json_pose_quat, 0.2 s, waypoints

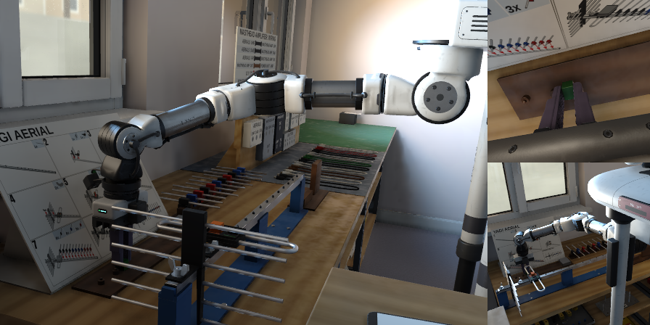R 770 333 30, -1 0 -100, -2 -100 0, 15. Base. Camera 282 1065 410, 32 -92 -21, -94 -34 6
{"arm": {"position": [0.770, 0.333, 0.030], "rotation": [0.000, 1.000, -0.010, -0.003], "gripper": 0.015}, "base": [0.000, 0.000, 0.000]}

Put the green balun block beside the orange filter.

{"arm": {"position": [0.770, 0.333, 0.038], "rotation": [0.000, 1.000, -0.010, -0.002], "gripper": 0.000}}
